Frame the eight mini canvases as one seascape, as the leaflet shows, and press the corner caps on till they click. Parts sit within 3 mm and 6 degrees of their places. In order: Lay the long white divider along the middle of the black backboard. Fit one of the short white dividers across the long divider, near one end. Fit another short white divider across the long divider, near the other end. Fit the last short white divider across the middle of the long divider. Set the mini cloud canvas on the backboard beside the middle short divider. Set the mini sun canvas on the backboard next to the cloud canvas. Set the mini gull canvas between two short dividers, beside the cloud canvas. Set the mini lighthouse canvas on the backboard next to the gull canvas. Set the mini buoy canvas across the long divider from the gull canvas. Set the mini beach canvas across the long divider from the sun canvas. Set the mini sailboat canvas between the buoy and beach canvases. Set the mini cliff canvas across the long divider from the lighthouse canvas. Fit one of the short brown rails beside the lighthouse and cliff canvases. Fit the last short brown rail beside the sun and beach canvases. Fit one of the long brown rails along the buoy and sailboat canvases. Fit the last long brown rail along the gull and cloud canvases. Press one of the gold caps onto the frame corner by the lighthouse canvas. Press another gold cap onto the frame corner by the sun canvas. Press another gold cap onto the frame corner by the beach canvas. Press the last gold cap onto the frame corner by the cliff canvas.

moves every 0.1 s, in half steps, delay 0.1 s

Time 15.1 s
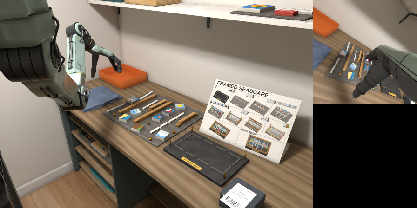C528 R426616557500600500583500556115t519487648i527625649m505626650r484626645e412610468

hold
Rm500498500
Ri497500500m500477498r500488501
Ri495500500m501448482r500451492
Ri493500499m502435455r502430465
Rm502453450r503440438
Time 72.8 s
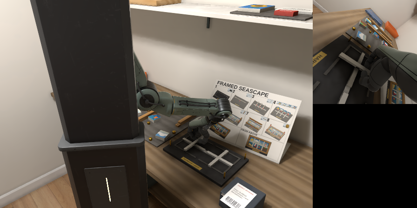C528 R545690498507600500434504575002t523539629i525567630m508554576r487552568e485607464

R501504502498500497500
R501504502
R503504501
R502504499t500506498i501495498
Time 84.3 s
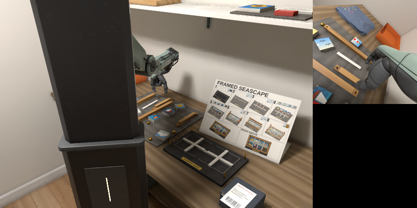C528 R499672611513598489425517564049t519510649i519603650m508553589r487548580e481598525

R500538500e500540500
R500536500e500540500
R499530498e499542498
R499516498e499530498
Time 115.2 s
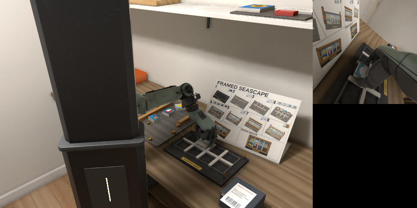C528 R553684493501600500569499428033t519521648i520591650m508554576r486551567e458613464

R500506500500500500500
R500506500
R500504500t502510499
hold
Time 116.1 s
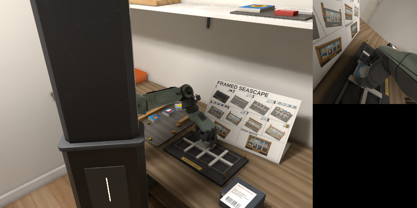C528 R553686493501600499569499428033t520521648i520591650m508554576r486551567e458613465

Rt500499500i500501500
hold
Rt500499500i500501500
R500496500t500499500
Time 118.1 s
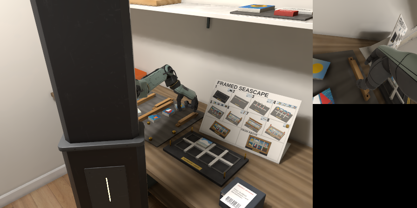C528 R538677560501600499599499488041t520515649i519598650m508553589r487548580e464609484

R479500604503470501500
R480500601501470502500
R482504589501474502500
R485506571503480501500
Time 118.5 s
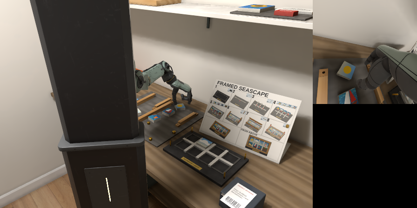C528 R533677583500600499599500510041t520515649i519598650m508553589r487548580e467605497

R490508547503486501500
R494508526503492501500
R497504511503496501500
hold
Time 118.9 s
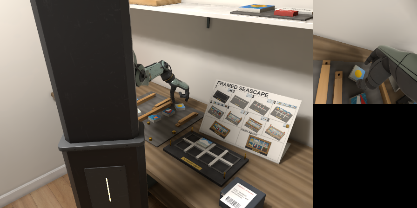C528 R530679592500600500598500519041t520515649i519598650m508553589r487548580e469601505

hold
hold
R500522500
R500542500
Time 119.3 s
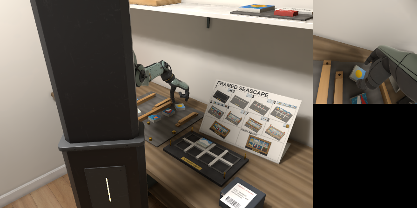C528 R530679592500600500598500520041t520515649i519598650m508553589r487548580e469601505

R500540500
R501528502t499502500i500499500
R500520500t499505500i500495500
R500514500
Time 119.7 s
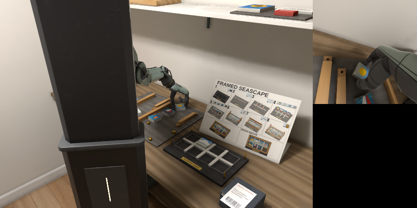C528 R530687592500600500598500520040t520516649i519597650m508553589r487548580e470599508

R500506500t500505500i500495500
Rt500504500i500494500
Rt500499500
Rt501502500i501496500
Rt501507499i501494499m500500497r500501497
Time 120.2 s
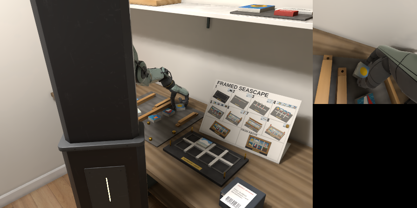C528 R530689592500600500598500520034t519519649i519591650m508553589r487548580e471598508

Rt501512498i501491498m500500496r500500496
R500498500
R500482500t500511499i501489499m500500496r500500497
R501464497500498500500i501489499m500500496r500500497
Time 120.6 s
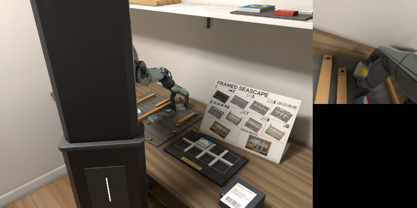C528 R530689592500600500598500520032t520521648i520591650m508553586r487548576e471598508

R500452488500492500500m500500496r500500497
R501450474500484500500m500500496r500500497
R503460461500474500500m500500496r500501497
R504476451500466500500
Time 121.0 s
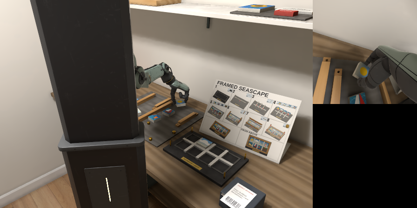C528 R531679589500600501597500526032t519520649i519591650m508553581r487549573e468603500

R507488448500462500500m500500497r500501497
R507494448500462500500
R507498448500462500500m500501498r500501498
R504500447500462500500
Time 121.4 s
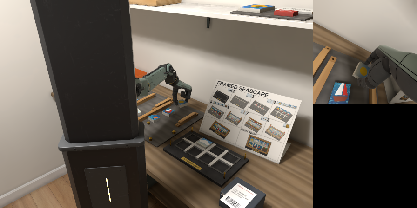C528 R532675578500600500586500551032t519520649i519591650m508553577r487550569e465609485

R504500447500462500500r500502499
R504500447500464500500
R505500449500464500500
R505500449498462501500
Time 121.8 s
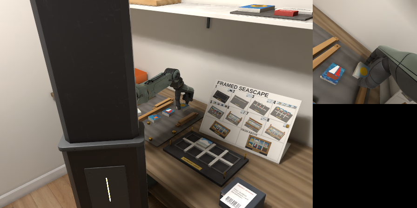C528 R533675567500600500567500574033t519520649i519591650m508554576r487552568e462612474

R507502448498462501500
R507500448500462500500
R504502447498462501500
R504500447498464501500
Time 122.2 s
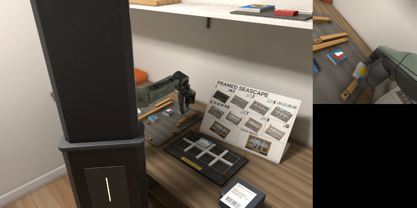C528 R534675555500600500543500590033t519520649i519591650m508554576r487552568e461612469

R505500449500464500500
R505500449498462501500
R507500448498462501500
R507500448498462501500
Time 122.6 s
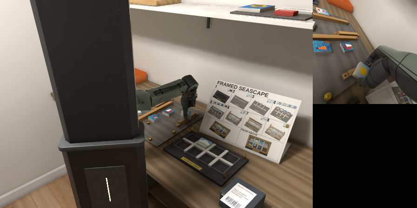C528 R535675543500600500516500599033t519520649i519591650m508554576r487552568e463612467

R505502449498462501500
R505502449498462501500
R507500448497462502500
R506500446497462502500
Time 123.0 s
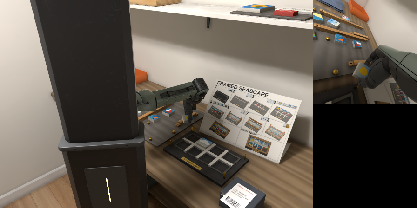C528 R536675532501600501486499599033t519520649i519591650m508554576r487552568e467612467

R507502448497464502500
R504504447497464502500
R504504447498462501500
R505508449498462501500
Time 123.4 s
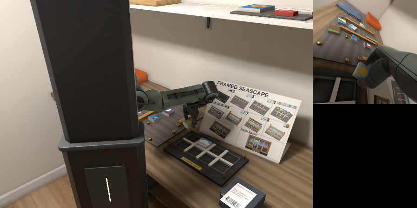C528 R538675520500600501459499591033t519520649i519591650m508554576r487552568e474610467

R506512450496464500500
R505516456496468500500
R503522468497478502500
R501528481497486502500
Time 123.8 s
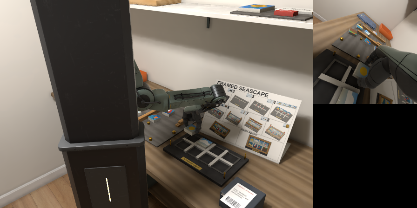C528 R539678509500600501436499577033t519520649i519591650m508554576r487552568e480609467

R502524492
R501514497
R500508500499500498500
R500504500
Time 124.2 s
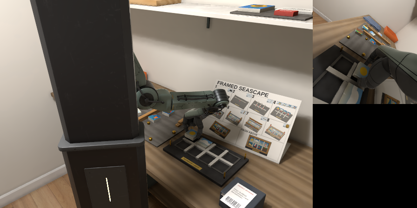C528 R539683507499600500431500572033t519520649i519591650m508554576r487552568e483608467

hold
hold
hold
R500502500
R501504502500500504500
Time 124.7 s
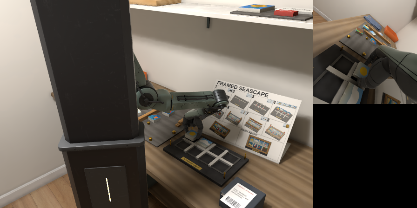C528 R539683507500600500431500572033t519520649i519591650m508554576r487552568e483608467

R501504502500500507500
R503506501
R502506499
R500506500
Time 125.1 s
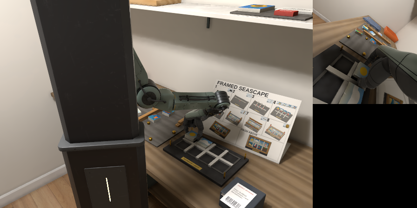C528 R540685507497600499431498572033t519520649i519591650m508554576r487552568e486607468

R498506501
R498504501
R500502500
hold
hold
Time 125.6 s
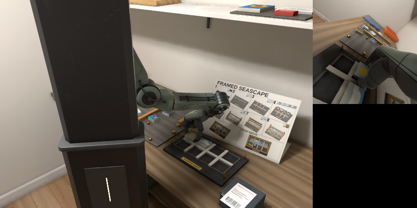C528 R539686507497600499431498572033t519521649i519591650m508554576r487552568e486606468

Rt500506499i501493499
R500500500t500501500i500499500
Rt500499500i500501500
hold
Rt500499500i500501500
R500498500t500499500
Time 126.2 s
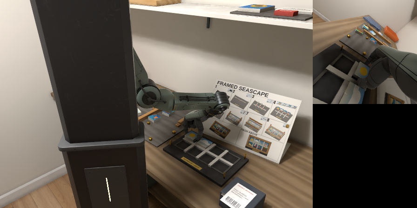C528 R539686507497600499431498572035t519519649i519593650m508554576r487552568e486607468

R498492501499500498500t500495500i500504500
R498488501496500498500
R502490496495500496500t500497500m500499503r500499502
R507494492494500494500t501500500m500499507r500498506
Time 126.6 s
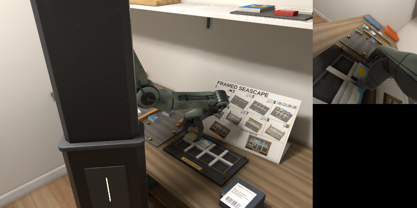C528 R539684507498600498431501573041t519515649i519596650m508554576r487552568e485607468

R510500490495500496500t500501500m500500507r500499506
R508500491496500498500t500501500m500500507r500499507
R506500494m500500506r500498505
Rr500498504
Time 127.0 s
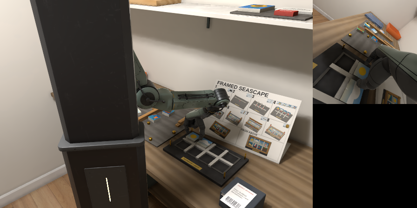C528 R541683505501600494431505572040t519516649i519597650m508553585r487550575e484607468

Rm500500503r500499503
Rm500500502
R498496501
R497484502500498500500
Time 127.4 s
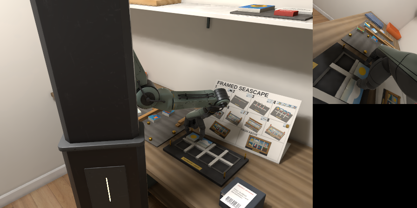C528 R541683505501600494431505572040t519516649i519597650m508553589r487548579e484607468

R491472508500496500500t500499500i500501500
R469470527500488500500
R446478547500478500500
R433488561501470502500
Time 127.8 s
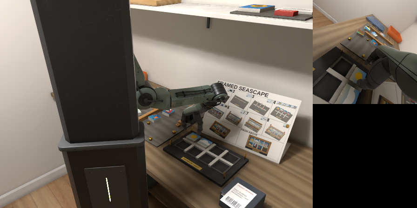C528 R537678509502600494426505567041t519515649i519597650m508553589r487548579e482608468

R428494567501468502500
R426498568503468501500
R426500568504468502500
R425500566502466503500
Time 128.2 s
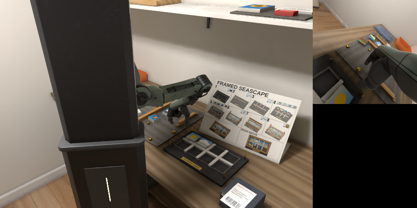C528 R521677524504600496412505547041t519515649i519597650m508553589r487548579e475609472

R425502566502466503500
R426502568504468502500
R426500568504468502500
R426500568502468503500
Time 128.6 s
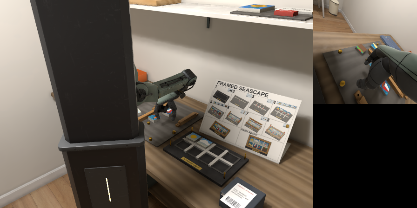C528 R504677538503600498403504523041t519515649i519597650m508553589r487548579e471609478

R426500568502468503500
R426500568502468503500
R427500569502468503500
R427498569502468503500
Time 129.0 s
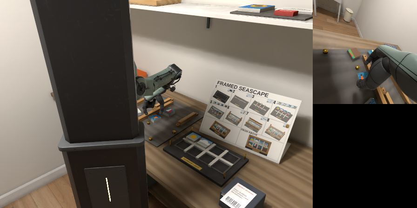C528 R487677553503600498400502498041t519515649i519597650m508553589r487548579e470607487

R427498569504468502500
R427500569504468502500
R428502567502468503500
R437504559502472503500
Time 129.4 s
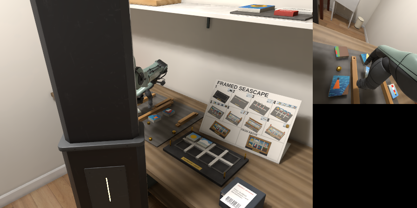C528 R470677568502600500404501473041t519515649i519597650m508553589r487548579e468603501

R451506547501478502500
R467506531501486502500
R482506517501492502500
R492504507
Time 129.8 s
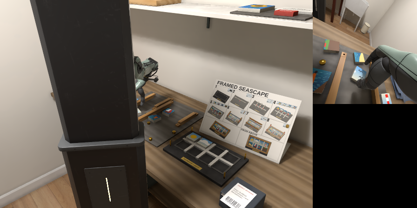C528 R460679577501600500409500459041t519515649i519597650m508553589r487548579e465595515

hold
hold
hold
R500522500
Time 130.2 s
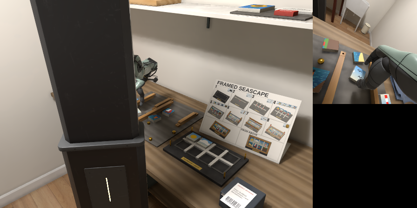C528 R460679578500600500409500458041t519515649i519597650m508553589r487548579e465594517

R501540502
R501540502
R501528502t500502500i500498500
R500520500t500505500i500495500
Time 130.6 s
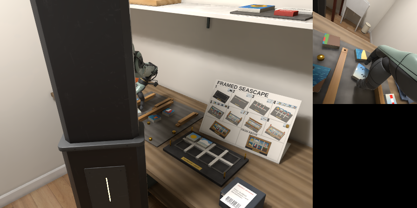C528 R460686578500600500409500458041t519515649i519597650m508553589r487548579e466591521

R500512500
R500506500t500505500i500495500
Rt500504500i500494500
Rt500499500i500498500
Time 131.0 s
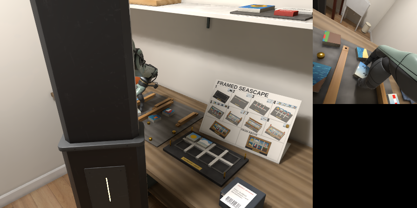C528 R460689578500600500409500458034t519520649i519592650m508553589r487548579e467589524

Rt501503499i501495499m500500499
Rt501508499i501492499m500500496r500500497
Rt501511499i501490499r500500496
R500496500i501491499m500500496
R500482500t500511499i501489499m500500496r500500497
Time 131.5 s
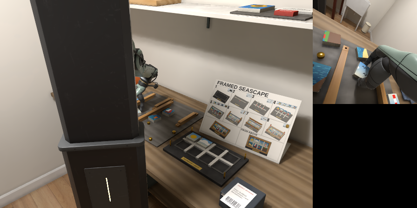C528 R460689578500600500409500458033t520520648i519591650m508553586r487548577e467589523

R502466499500502500500m500500496r500500497
R508458491500508500500m500500496r500500497
R515456482500514500500m500500496r500501497
R525460474500518500500r500501497
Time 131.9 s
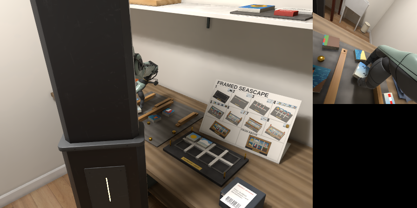C528 R461682578500600501408501461032t519520649i519590650m508553581r487548573e466594517

R536472466500528500500m500500497r500501497
R544484456498536501500
R547492453498536501500m500501498r500501498
R549496453500536500500
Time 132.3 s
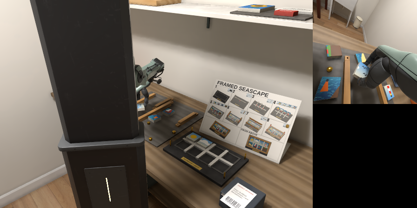C528 R468676570500600501402500480032t519520649i519590650m508553577r487550569e467602502

R548500454500538500500
R548500454500538500500r500501499
R548500454500536500500
R548500454500536500500
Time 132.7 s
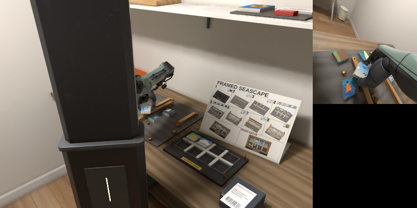C528 R479675560500600501400500509033t519520649i519590650m508554576r487551568e467608488

R548502454497536499500
R548502454497536499500
R546500455499536498500
R546500455499536498500
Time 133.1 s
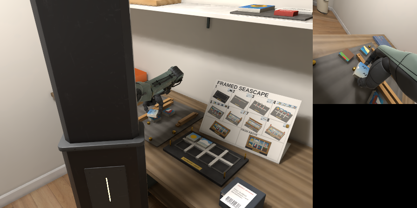C528 R490675550500600500407500537033t519520649i519590650m508554576r487551567e466611478

R548500454499536498500
R548500454499536498500
R546500455499536498500
R549500456499538498500
